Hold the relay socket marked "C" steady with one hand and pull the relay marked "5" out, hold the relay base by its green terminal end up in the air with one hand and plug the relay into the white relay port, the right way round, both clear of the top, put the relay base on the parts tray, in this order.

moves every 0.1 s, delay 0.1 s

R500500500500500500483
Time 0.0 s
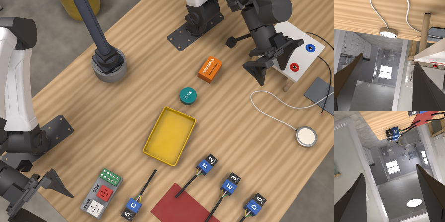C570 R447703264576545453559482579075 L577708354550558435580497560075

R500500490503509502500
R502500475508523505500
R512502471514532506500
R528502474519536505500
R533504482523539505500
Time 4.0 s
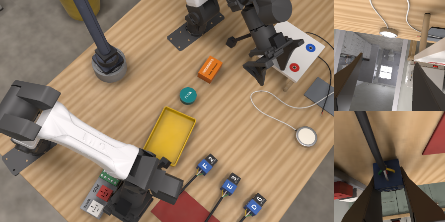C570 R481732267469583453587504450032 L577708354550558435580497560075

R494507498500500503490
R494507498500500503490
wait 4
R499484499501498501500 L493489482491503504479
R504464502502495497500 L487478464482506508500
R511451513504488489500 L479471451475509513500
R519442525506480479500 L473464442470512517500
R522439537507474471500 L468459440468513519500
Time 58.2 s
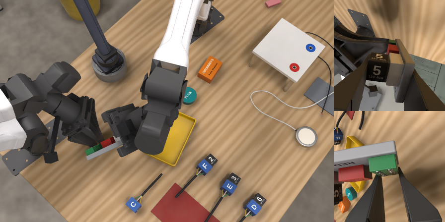C570 R462717304559577477420554475025 L474702310429569487542526413053

hold
hold
hold
hold
hold
hold
hold
hold
hold
hold
hold
L498510502
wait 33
L499510506505500499523
L502507510505501499500
R501497494 L511491511503502500500
R501497495 L522473511500502501500
R503496497500503496500 L535458510498500502500
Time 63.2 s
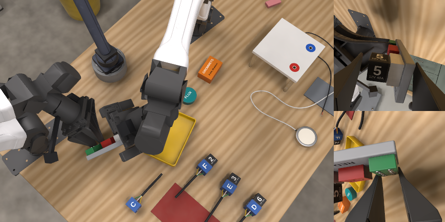C570 R462717304559577477419554475025 L476702312429570488542527413075

R507494500503505494500 L546444508496497503500
R516491506510511490500 L555434506493492503500
R526486511518517486500 L559434509493489503500
R536485515524523484500 L560441512495486503500
R544483518528528481500 L560449514498484502500
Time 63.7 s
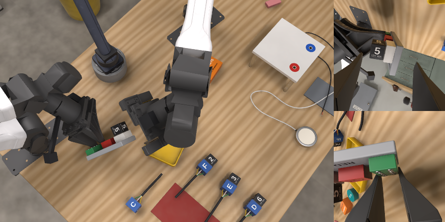C570 R463718304558578476418555483025 L491689312430569480548525416075

R550481522531531479500 L560455513500482502500
R552482523532532478500 L561457512501481503500
R552485522532533479500 L562461509501480503500
R551486520532534479500 L562465507501480503500
R551486520532535479500 L556468505500482503500
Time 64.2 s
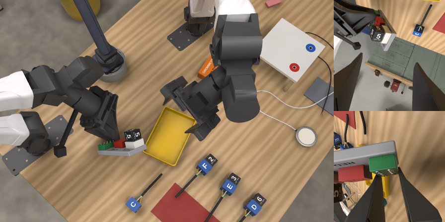C570 R475717309559577476429564528025 L516677313437568463567525430075

R551485520532535479500 L546471504499485503500
R551485520531535480500 L532477504499490502500
R551485520531535480500 L519483503500494502500
R551485519531536480500 L509490503
R550486518531536480500
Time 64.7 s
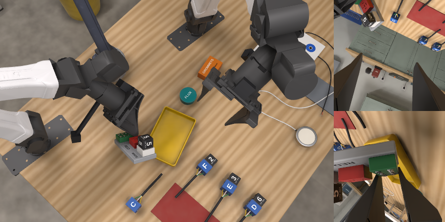C570 R488715314562575476455559567025 L529669314443567452576522439075

R549487517531536480500 L500500501502500503500
R549488517531536481500
R549488516531536481500
R550487516530536481500
R550486514529537480500
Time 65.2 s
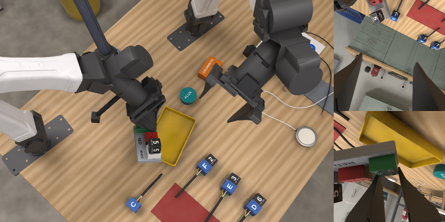C570 R499714318563573474488542590025 L529668314442567453576523440075

R550485512528537479500
R552486511527536479500
R551489510524533479500
R541501506519528484500
R529513503513522489500
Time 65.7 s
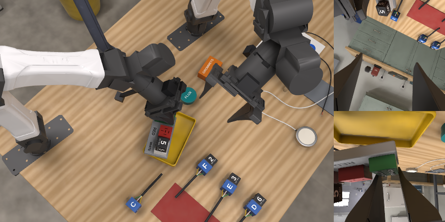C570 R513714323564571471528513595025 L529668314442566453576523440075

R518517499508515493500
R511515496
R509509495502507496500
R507504494
hold
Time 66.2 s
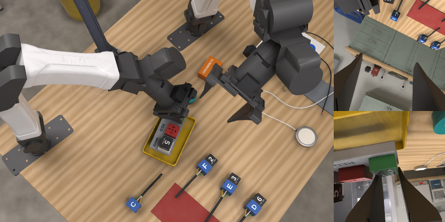C570 R516718324563572470539504592025 L529668314442566453576523440075

hold
R505507494500503498500
R506512493500504497500
R507518494
R506523494501503498500
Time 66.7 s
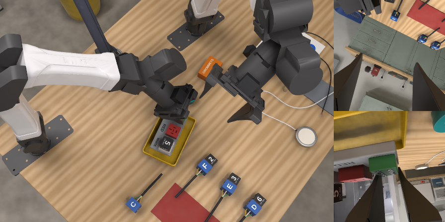C570 R516720323563571470540503592025 L529668314442566453576523440075

R505526495
R504525496500502499500
R504523496
R503520497
R503515498500501498500
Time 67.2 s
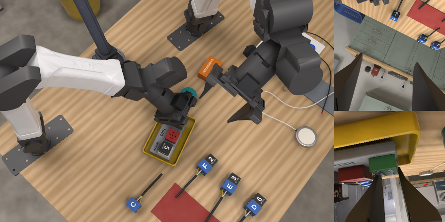C570 R516727322561573469541504591025 L529668314442566453576523440075

R503511497500501498514
hold
hold
hold
hold
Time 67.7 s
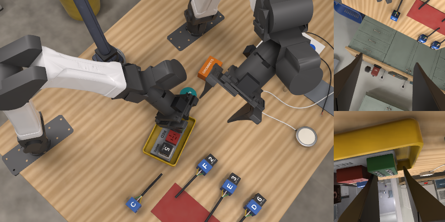C570 R517728322563571468542503591039 L529668314442566453576523440075

hold
R498509498
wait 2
R494492500500501503500
R490473501499501504500
R488453503499501503500
R490432505499501499500
R494421506500501495500
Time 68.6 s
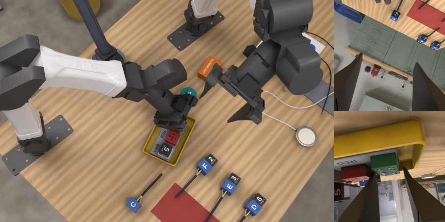C570 R515721323561572468541505591039 L529668314442566453576523440075

R495426507500501493500
R493446505500501496500
R491468502499501499500
R491484500
hold
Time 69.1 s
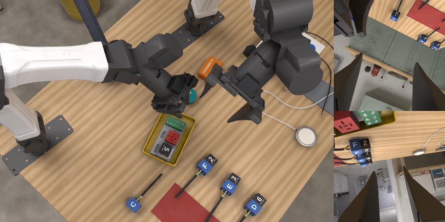C570 R514706325565569469541502591039 L529668314442566453576523440075

hold
hold
R500488501
R501487501
hold
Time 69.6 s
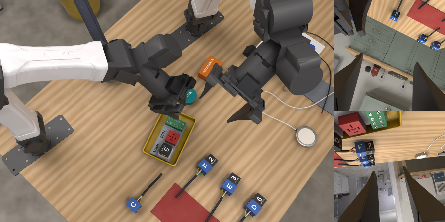C570 R513706324564570469541503591039 L529668314442566453576523440075

hold
hold
hold
hold
hold
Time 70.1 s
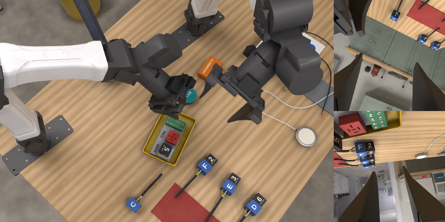C570 R513706324564570469541503591039 L529668314442566453576523440075

done
